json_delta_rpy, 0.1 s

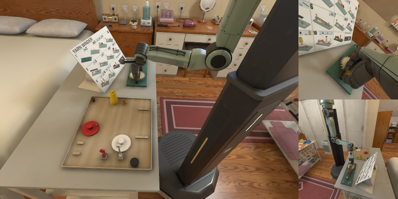R 436 235 75, 0 0 -100, 96 -28 0, 17, tips 21 37 148, 30 71 148, 8 75 149, -13 52 67. Base. Camera -282 526 630, 62 -35 -70, -45 -89 5

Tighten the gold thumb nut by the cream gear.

{"arm": {"rotation": {"roll": 0.0, "pitch": 0.0, "yaw": -8.0}, "grip": 0.01}}
